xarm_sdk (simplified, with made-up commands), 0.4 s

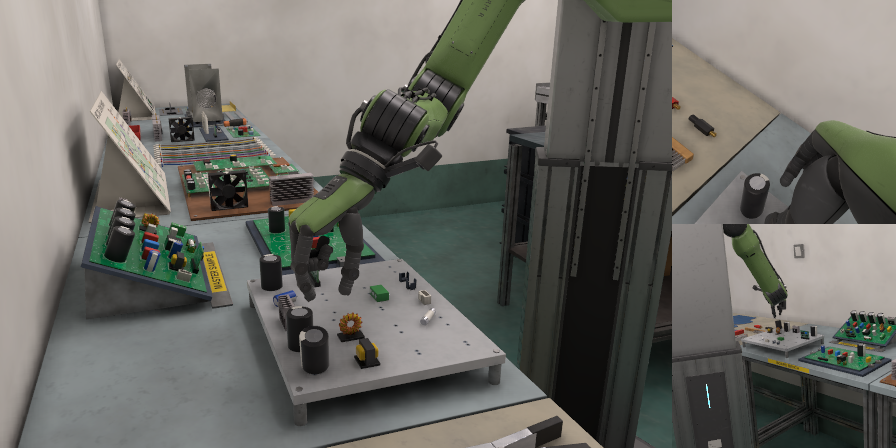R 538 -410 99, 13 3 -99, 64 -77 6, 18, tips 15 23 125, 15 70 125, 6 44 74, -10 40 66. Base. Camera 1183 -227 414, -91 -24 -33, -25 97 -2
arm.set_servo_cartesian([537.9, -409.9, 98.9, 176.7, -6.7, 40.3])
arm.set_gripper_position(163)
arm.move_thumb(14.6, 23.4, 124.8)
arm.move_index(14.9, 70.0, 125.2)
arm.move_middle(6.4, 43.7, 74.1)
arm.move_ring(-9.8, 40.0, 66.2)
base.move(0.0, 0.0, 0.0)

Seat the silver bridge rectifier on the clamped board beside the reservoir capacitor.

arm.set_servo_cartesian([537.7, -410.1, 98.8, 176.7, -6.7, 40.3])
arm.set_gripper_position(162)
arm.move_thumb(14.4, 23.7, 124.2)
arm.move_index(14.7, 70.3, 125.2)
arm.move_middle(6.4, 43.7, 74.8)
arm.move_ring(-9.8, 40.0, 66.3)
base.move(0.0, 0.0, -1.9)
